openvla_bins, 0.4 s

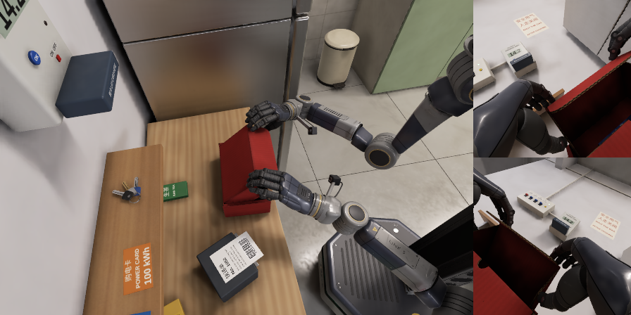R 55 -80 830, -81 58 -4, -14 -27 -95, 61, tips 14 11 124, 21 87 125, 4 86 125, -13 84 121, -28 86 109. L 58 76 708, -85 7 52, 42 68 60, 62, tips 14 -8 124, 21 -85 125, 4 -85 125, -12 -85 122, -27 -87 109. Base. Camera 768, -7 -58 -81

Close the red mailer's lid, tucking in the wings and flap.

161 131 130 130 161 122 178 129 126 128 128 130 128 128 129 128 128 129 128 128 130 128 123 136 138 112 144 114 87 129 111 126 128 136 127 128 133 127 128 132 128 128 132 128 128 128 128
